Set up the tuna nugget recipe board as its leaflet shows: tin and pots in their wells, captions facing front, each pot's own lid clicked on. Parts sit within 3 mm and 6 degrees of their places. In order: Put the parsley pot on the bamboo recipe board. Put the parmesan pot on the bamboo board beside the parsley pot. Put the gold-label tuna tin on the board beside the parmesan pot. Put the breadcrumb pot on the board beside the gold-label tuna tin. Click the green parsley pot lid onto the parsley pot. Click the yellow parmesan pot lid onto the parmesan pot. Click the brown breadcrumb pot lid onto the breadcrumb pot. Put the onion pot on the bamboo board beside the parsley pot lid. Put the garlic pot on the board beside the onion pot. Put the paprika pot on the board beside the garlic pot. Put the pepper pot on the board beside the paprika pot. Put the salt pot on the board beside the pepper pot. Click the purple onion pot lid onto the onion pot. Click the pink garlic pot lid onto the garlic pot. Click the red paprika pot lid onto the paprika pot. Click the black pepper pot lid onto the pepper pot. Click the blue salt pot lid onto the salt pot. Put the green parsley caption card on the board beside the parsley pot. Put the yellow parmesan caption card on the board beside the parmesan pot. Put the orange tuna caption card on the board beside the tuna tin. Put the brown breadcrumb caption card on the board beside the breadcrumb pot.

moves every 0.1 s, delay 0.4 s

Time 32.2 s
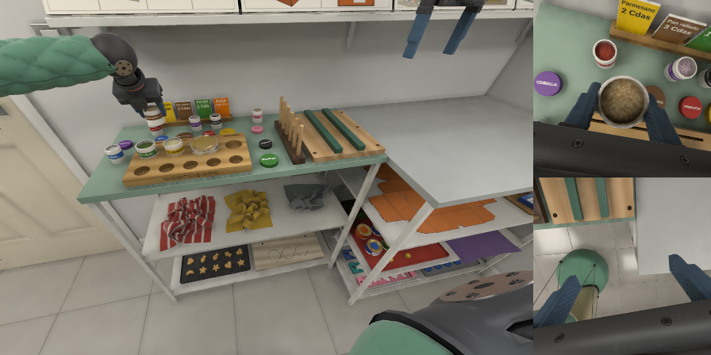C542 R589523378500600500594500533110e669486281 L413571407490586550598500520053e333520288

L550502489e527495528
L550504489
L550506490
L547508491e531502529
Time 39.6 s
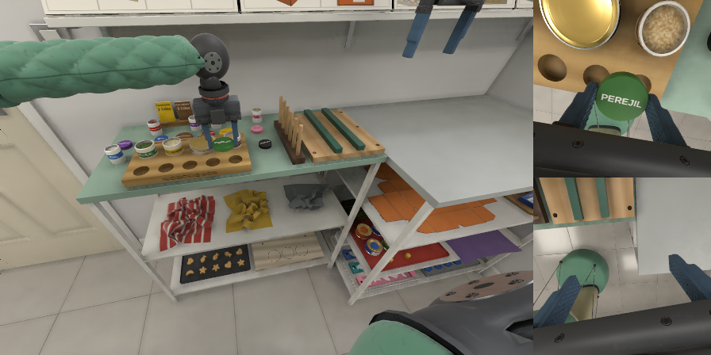C542 R589523378500600500594500533110e668486281 L463578373500600500598500520059e351523309

L450500505e480506478
L449500507e481506478
L451500508e484507481
L453502508e487507484
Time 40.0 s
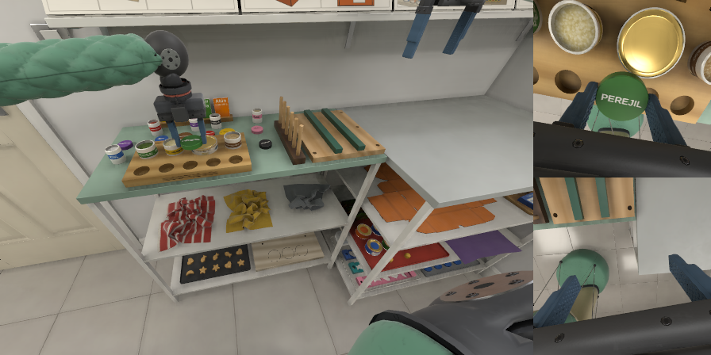C542 R589523378500600500594500533110e669486281 L441577374500600500598500520059e339526297

L459502508
L471502506
L482501504
L491499501
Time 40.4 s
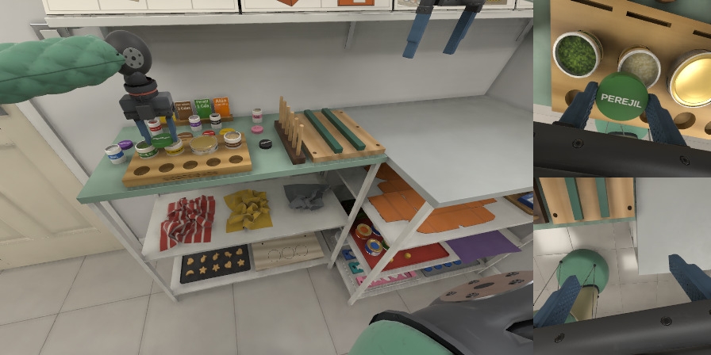C542 R589523378500600500594500533110e669486281 L420578378500600500598500520059e330528287

hold
hold
L500499499
hold
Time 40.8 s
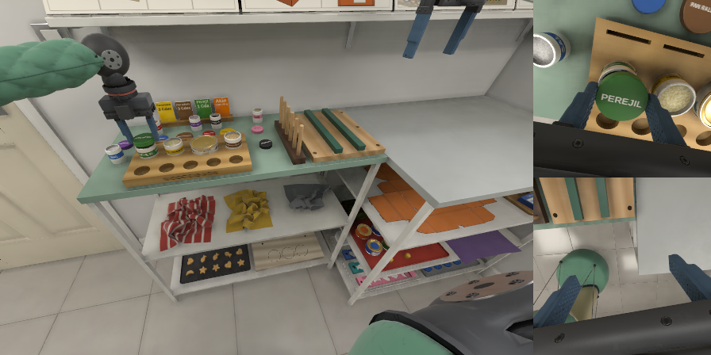C542 R589523378500600500594500533110e669486281 L409579381500600500598500520059e328530283

hold
L500502498
L500505498
L499507499
L499506499
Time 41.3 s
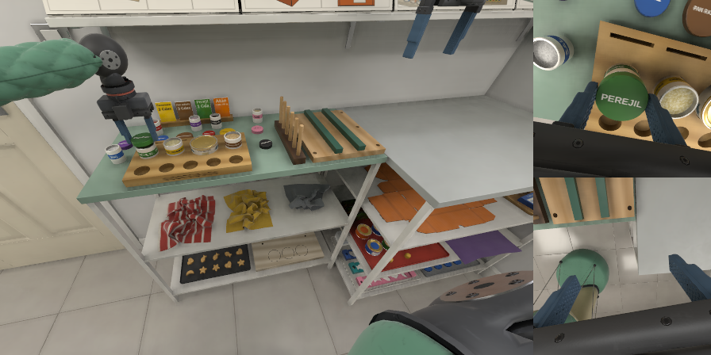C542 R589523378500600500594500533110e669486281 L408579381500600500598500520059e328530283

L500504499
L500502499
hold
L499499498500500500510
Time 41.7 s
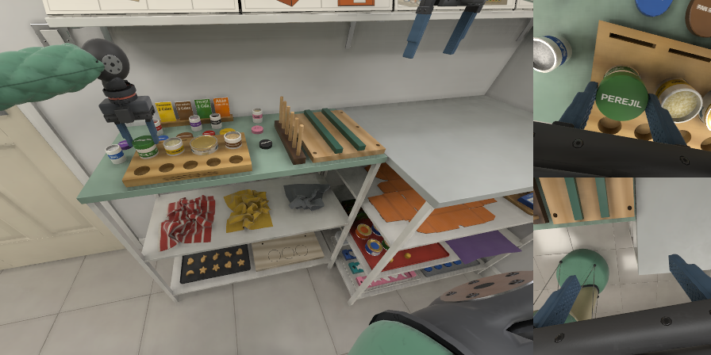C542 R589523378500600500594500533110e669486281 L408582381500600500598500520059e328531283

L499499498500500500509
hold
L500499499
L500498499
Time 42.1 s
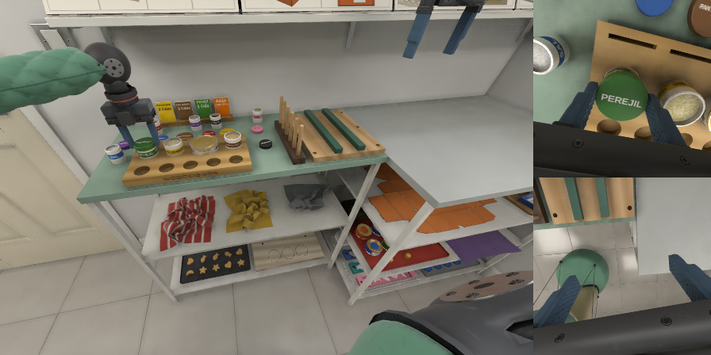C542 R589523378500600500594500533110e669486281 L408583381500600500598500520059e328532283

L500493499
L499488499
L499488499
L500492499
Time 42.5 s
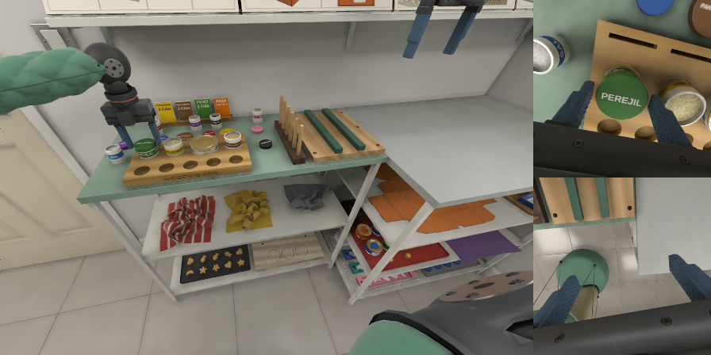C542 R589523378500600500594500533110e669486281 L408583381500600500598500520068e328532283

L500495499
hold
hold
hold
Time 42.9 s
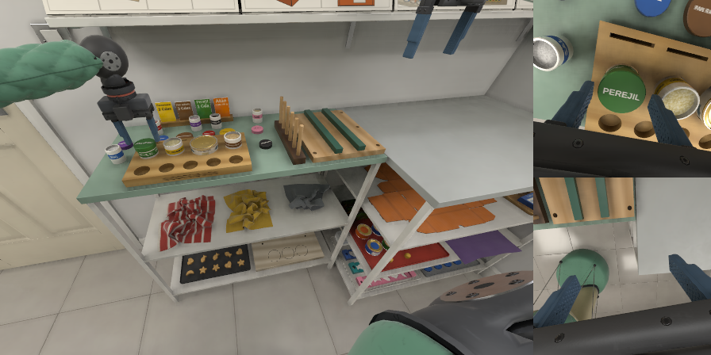C542 R589523378500600500594500533110e669486281 L408579381500600500598500520068e328530283

L499499498501500500461
L498500497
L499504498500500500500e502500503
L500509499
L500511499
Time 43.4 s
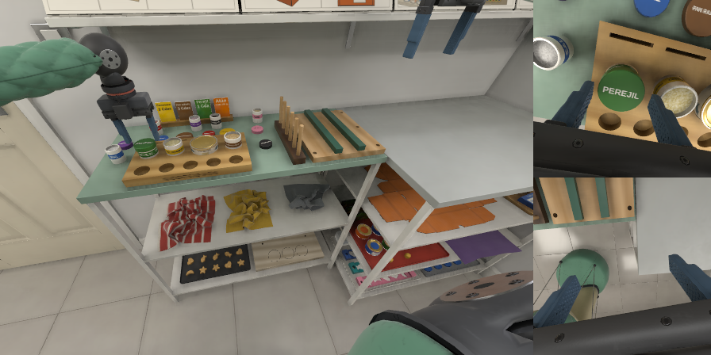C542 R589523378500600500594500533110e669486281 L408579381500600500598500520068e328530283

L499513498
L499514499
hold
hold
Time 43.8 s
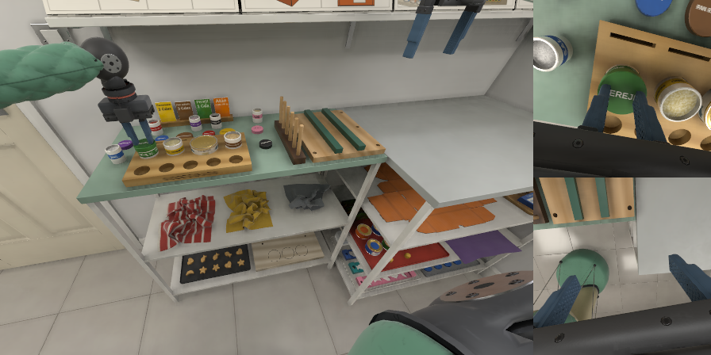C542 R589523378500600500594500533110e669486281 L408581381500600500598500520030e328530283

L499499498
L499487498
L500479498
L503477498
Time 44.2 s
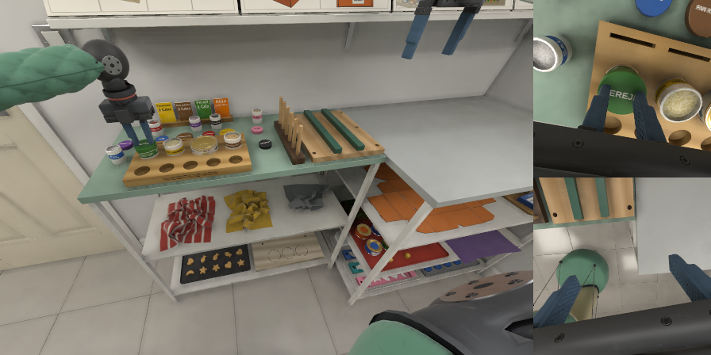C542 R589523379500600500594500533110e668486283 L408581381500600501598500520029e327531284

L510486500500499500500e508492510
L519496503500497500500
L530503509500495500500
L538507515500493500513
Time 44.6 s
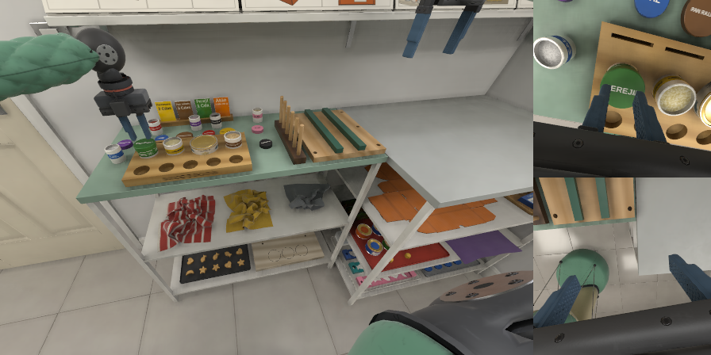C542 R589523378500600499594500533110e669486281 L408575380500600500598500520029e328529283

L541508519500491500500e529500537
L543509521500489500539e532500538
L540507524500488500500e534501537
L540508527500487500513e536504537
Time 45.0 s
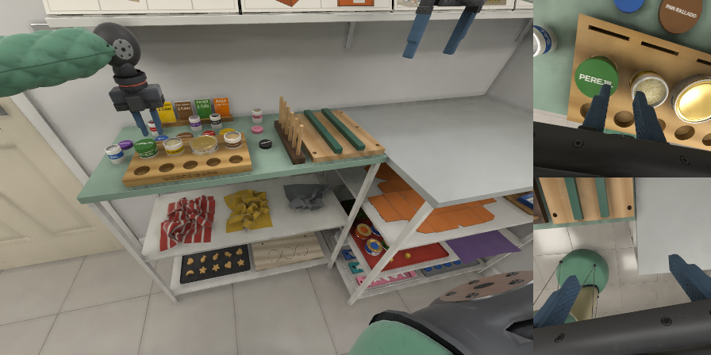C542 R589523378500600500594500533110e669486281 L421575385500600500596500527029e335527292

L538508530501487500500e539504537
L536509532501488500500e540504535
L533508533501489499500e540507533
L532509534501489499500e541510532
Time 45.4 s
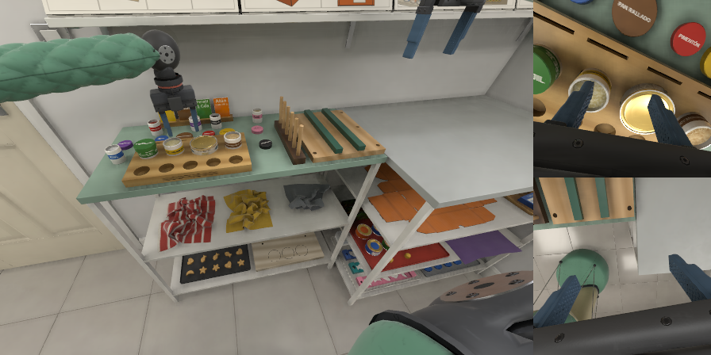C542 R589523378500600500594500533110e669486281 L437579394500600499591501542074e345526304

L529511533500491500500e541510529
L523513528500493500500
L514512518501495500500
L506510508
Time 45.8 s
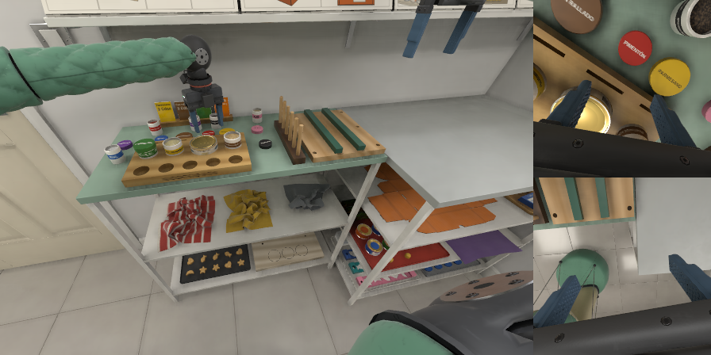C542 R589523378500600500594500533110e669486281 L455584411500600499580501560074e366528321

L501505502
hold
L499499499
hold
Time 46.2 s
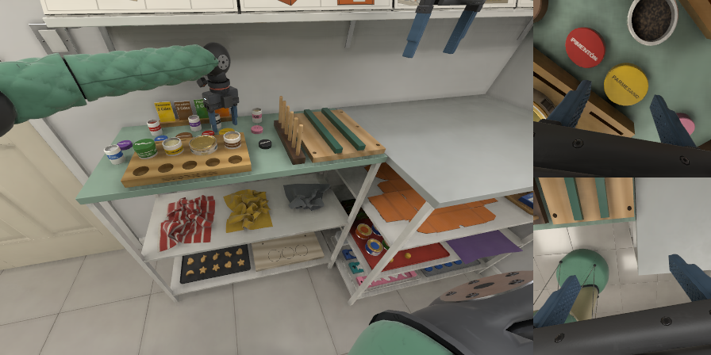C542 R589523377500600500594500533110e668486280 L462590420500600498575501566074e375531327

L500500499
L500504499501499500500
L499510500
L499511500
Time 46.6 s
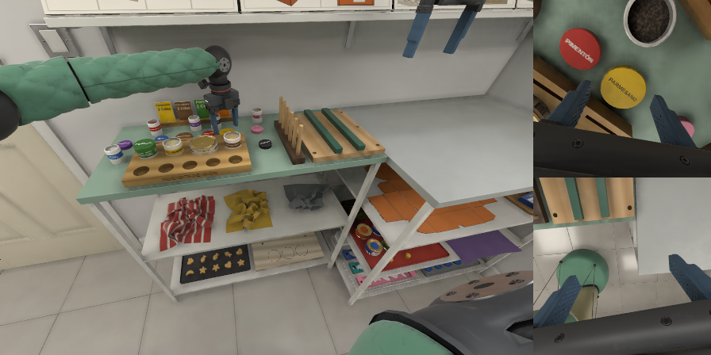C542 R589523377500600500594500533110e668486281 L462591420500600499575501566074e376531328

L499509499
L499505499
L500502499
L500500499
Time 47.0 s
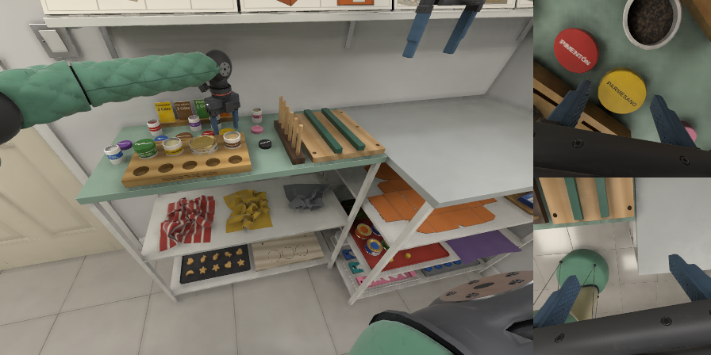C542 R589523377500600500594500533110e668486281 L463595420500600500575500566074e376534328

hold
L499499498501500500476
hold
hold
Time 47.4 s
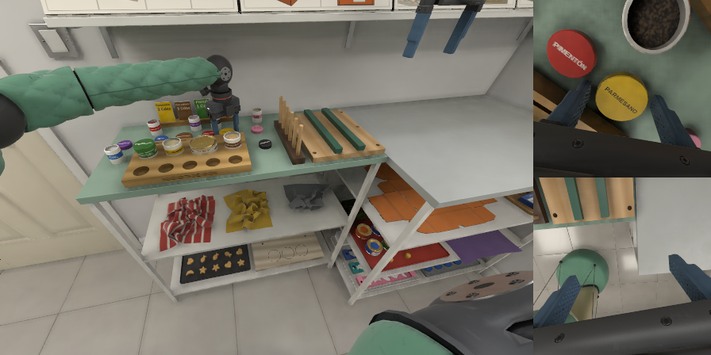C542 R589523377500600500594500533110e668486281 L463597421500600500575500566074e376535328

hold
hold
hold
L500491499e506498503
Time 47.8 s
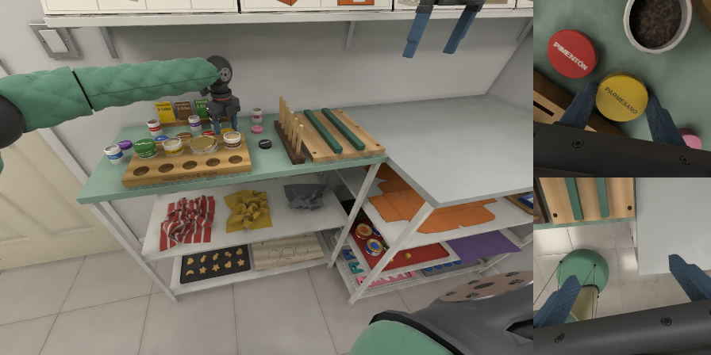C542 R589523377500600500594500533110e668486281 L462597420500600501575500566059e375535328

L499483498e506492502
L496476493500502500500
L491472486500505500500
L481473475500509500500
L472480465499513500500
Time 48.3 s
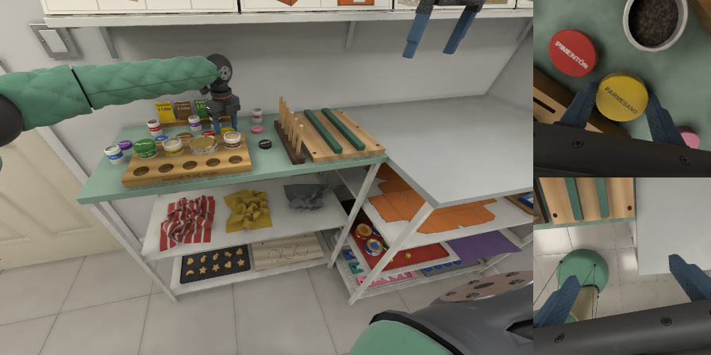C542 R589523377500600500594500533110e669486280 L462594420500600500575500566059e375532328

L467484460499516499500e465495475
L465488459499517500500
L462490459500517500500
L462492461499517500500
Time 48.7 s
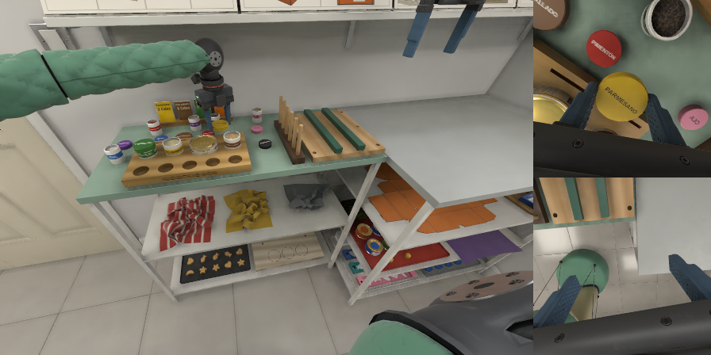C542 R589523377500600500594500533110e668486281 L455583410500600501583500556059e365528320

L462493465499515500500e468504470
L465494470500511500500e473502472
L474498479500507500500e482504481
L483501488499504500500e491505491
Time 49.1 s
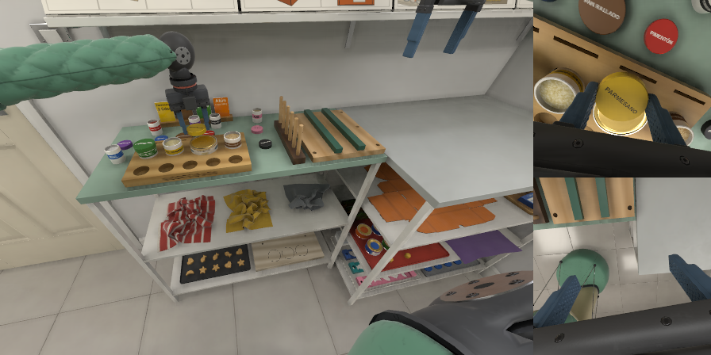C542 R589523378500600500594500533110e669486281 L439579393500600501595500532059e347527306

L492501495
hold
hold
hold
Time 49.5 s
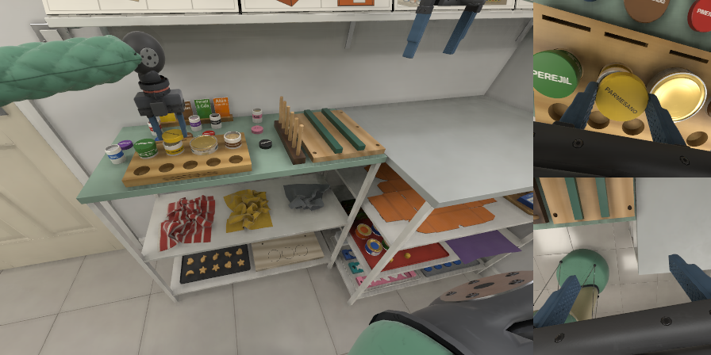C542 R589523378500600500594500533110e669486281 L429579385501600501598499521059e338527297

L500501499501500501500
L500505499
L500506499
L500505499
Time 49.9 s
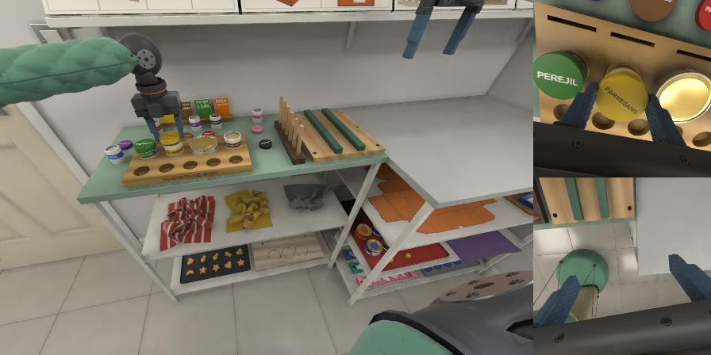C542 R589523378500600500594500533110e669486281 L427579384500600500598500521059e337528295

L500504499
hold
L499500498
L499500498500500500510
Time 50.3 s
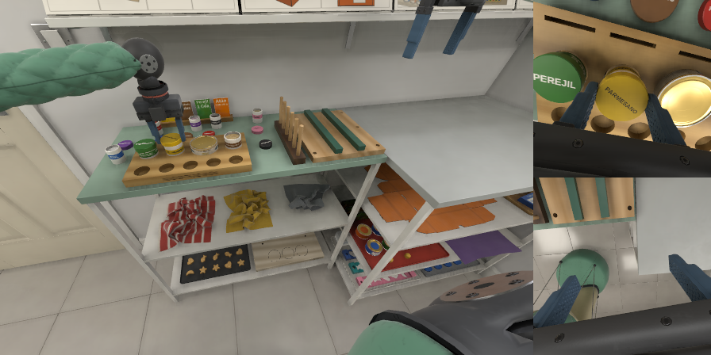C542 R589523378500600500594500533110e669486281 L427582384499600501598501521059e337529296

hold
hold
hold
L500497499
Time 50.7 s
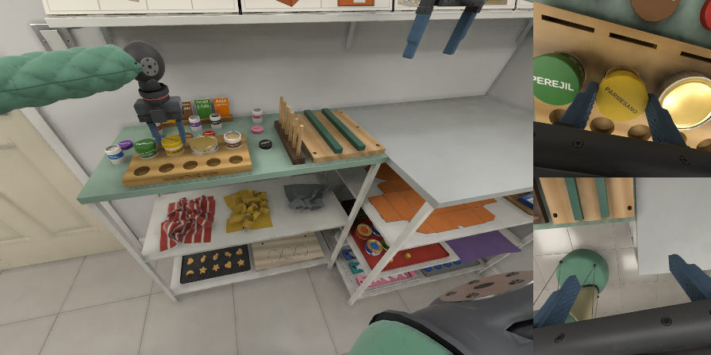C542 R589523378500600500594500533110e669486281 L427583384499600501598501521059e337529296

L500493499
L499488499
L499488499
L500491499
hold
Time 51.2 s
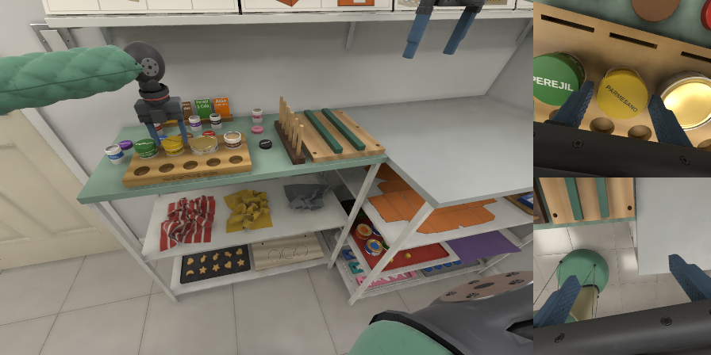C542 R589523378500600500594500533110e669486281 L427583384499600500598501520069e337529296

L499498499
hold
hold
L500498498500500500461
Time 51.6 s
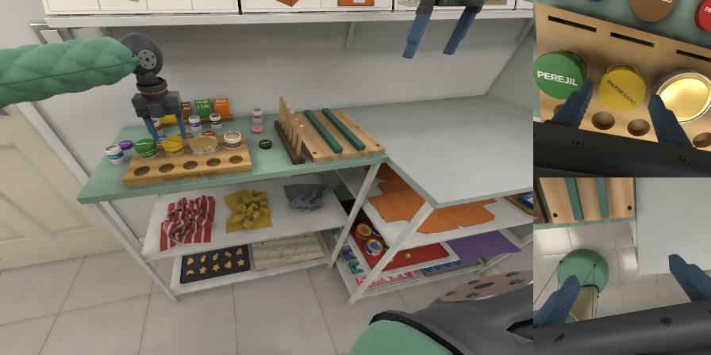C542 R589523378500600500594500533110e669486281 L428579384499600500598501520069e337528296

hold
hold
L499499499
hold
hold
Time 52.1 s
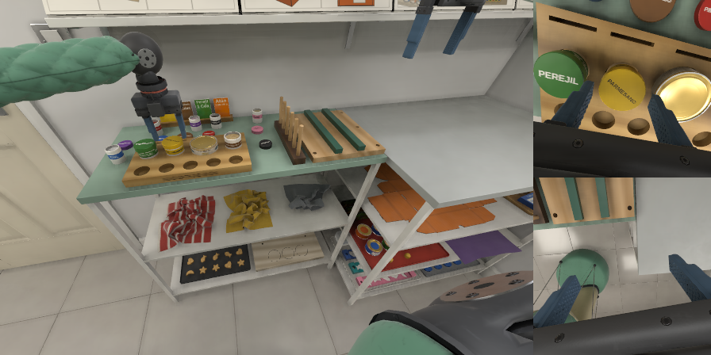C542 R589523378500600500594500533110e669486281 L427579384499600500598501520067e337528296

L500500499
L500504499
L500510499
L499512499
L499512498e501507503
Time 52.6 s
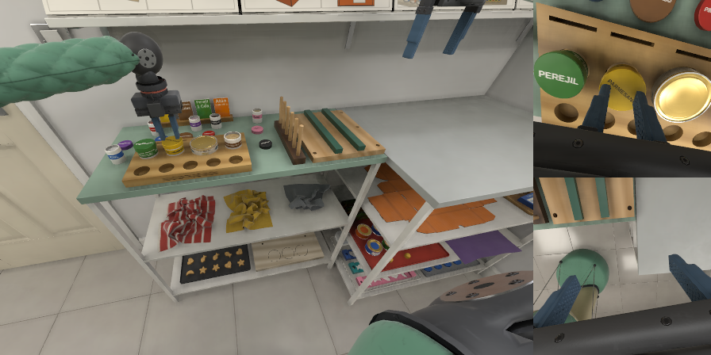C542 R589523378500600500594500533110e669486281 L427579384499600500598501521030e337528296

L499513499e502507504
Le502506504
hold
hold
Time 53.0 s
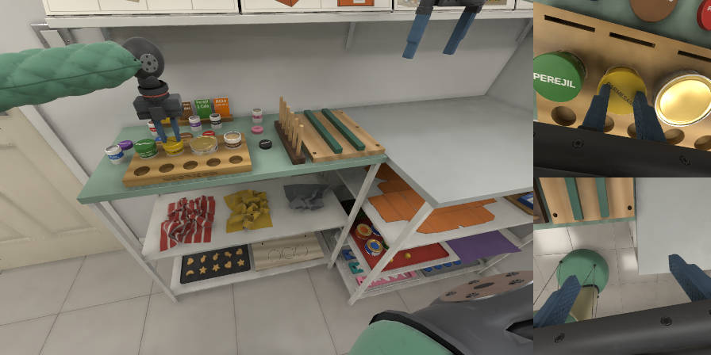C542 R589523378500600500594500533110e669486282 L427581385499600501598500521030e337529296

L499500499
L499488499
L499483502
L499486506501501500506
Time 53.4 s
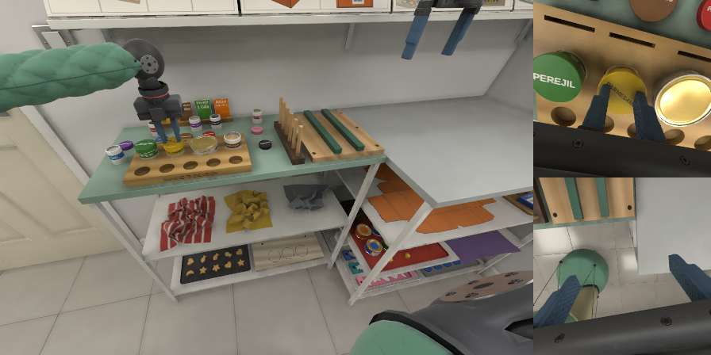C542 R589523378500600500594500533110e668486283 L427581385499600501598500521030e337529297

L497497515
L494509526500500500540e513505516
L493519535500500499539
L495522539500500499500
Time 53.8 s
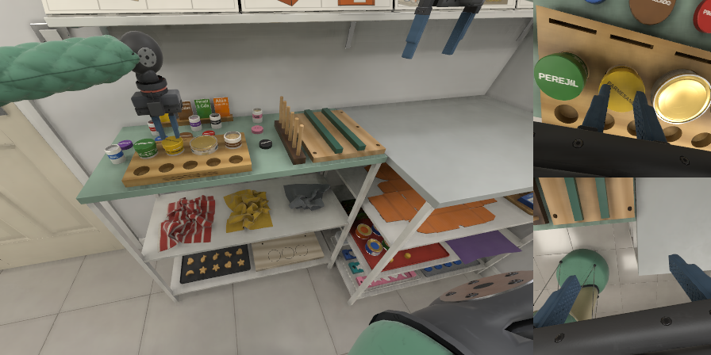C542 R589523378500600499594500533110e669486281 L427577386499600500598501520030e338527296

L496522537500500500500
L498518533
L500512523e518508519
L500507514
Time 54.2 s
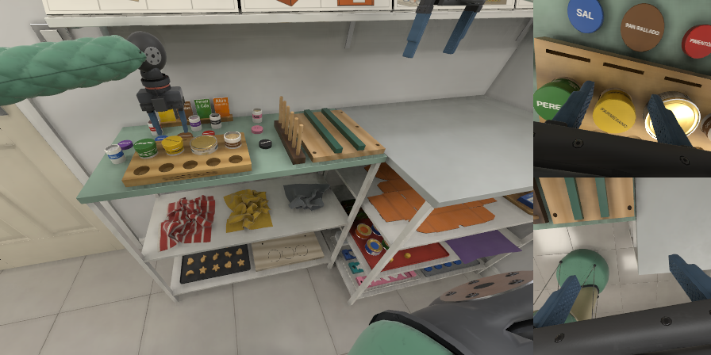C542 R589523378500600500594500533110e669486281 L425582399500600500598500520075e344530304

L500502506
hold
hold
L499505500
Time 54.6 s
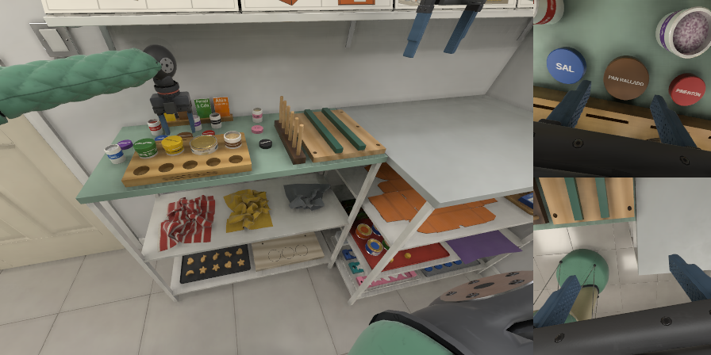C542 R589523378500600500594500533110e669486280 L425590411500600499598500520075e350534310

L499511500
L499512500
L499510499
L500506499
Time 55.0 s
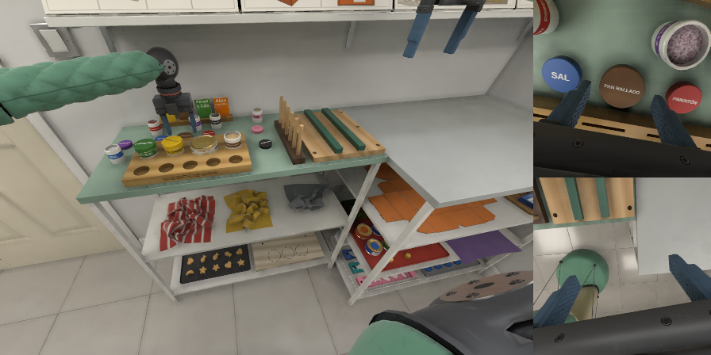C542 R589523378500600500594500533110e669486281 L425591413500600500598500520075e350535310

L500502499
hold
L499499498500500500476
hold
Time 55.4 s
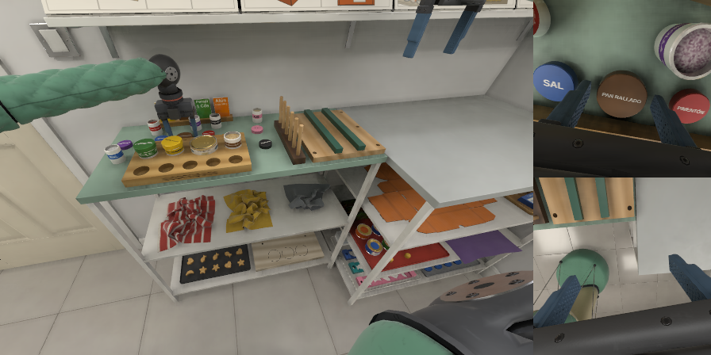C542 R589523378500600500594500533110e669486281 L425596413500600500598500520075e350537310

hold
hold
hold
hold
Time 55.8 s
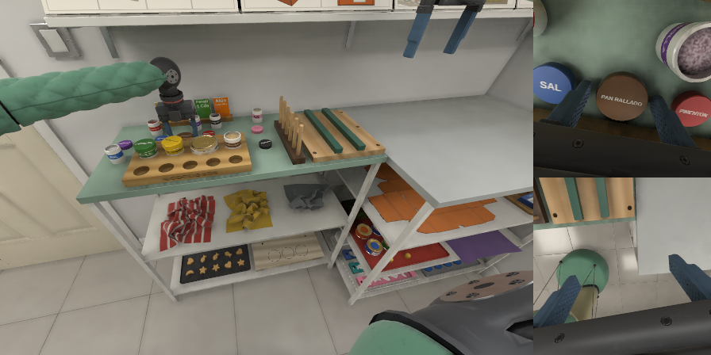C542 R589523378500600500594500533110e669486281 L425597413500600500598500520075e350537310

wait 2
L500491499
L500483498
L504476495e505490503
L510474490e506486503
L523476482
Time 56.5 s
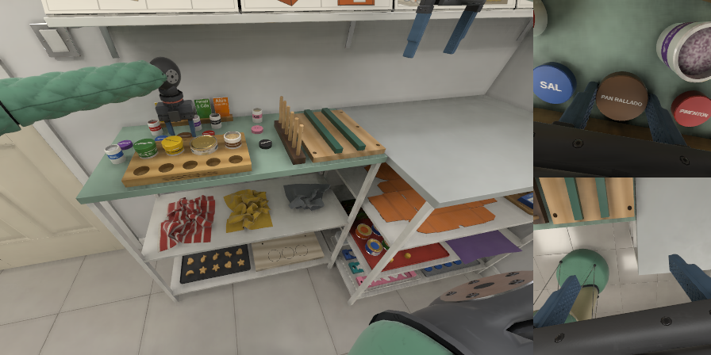C542 R589523378500600500594500533110e669486281 L425597413500600500598500520059e350537310

L535479476
L542484474
L545487474
L549489476e520493515
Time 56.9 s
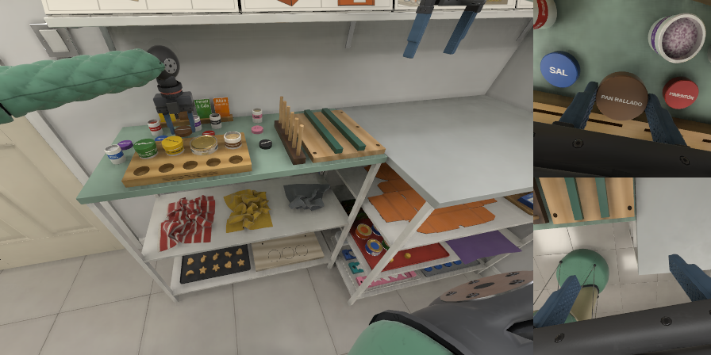C542 R589523378500600500594500533110e669486281 L428586410500600500598500520059e351531310

L550491480e525491518
L549494485
L544496490
L533498494
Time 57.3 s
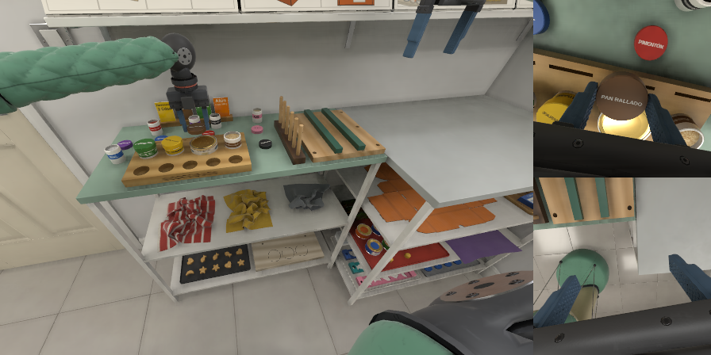C542 R589523378500600500594500533110e669486281 L448580399500600500598500520059e356527314

L520500496
L509500498
L502499499
hold
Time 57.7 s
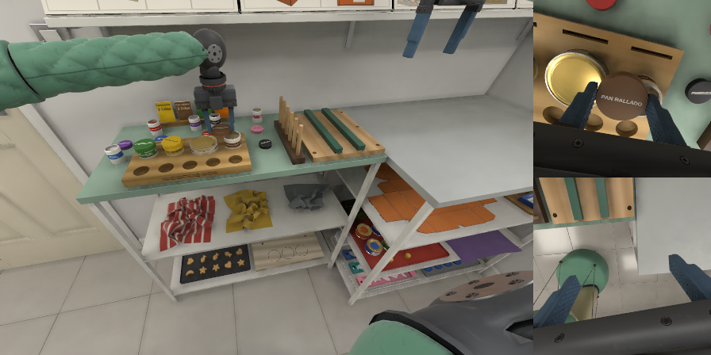C542 R589523378500600500594500533110e668486281 L468578394500600500598500520059e366525321

hold
L500502498
L500505498
L500506499
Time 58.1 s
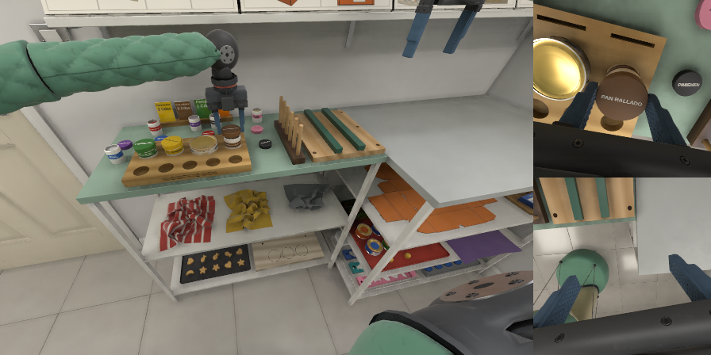C542 R589523378500600500594500533110e668486281 L472579393500600500598500520059e367525322

L500506499
L499504499
L500503499
L500504499
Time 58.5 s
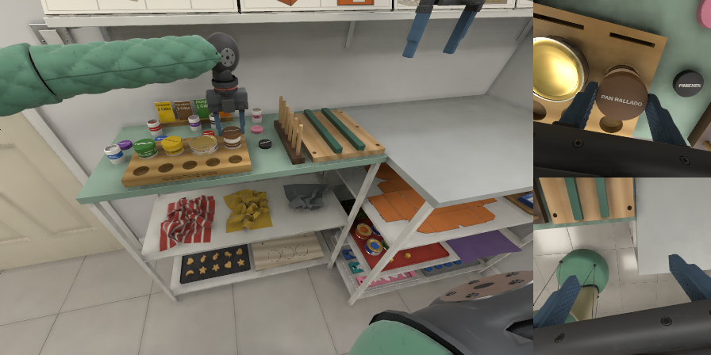C542 R589523378500600500594500533110e668486281 L472581393500600500598500520059e367526322

L499504499500500499510
L499504499500500499509
Le502503502
hold
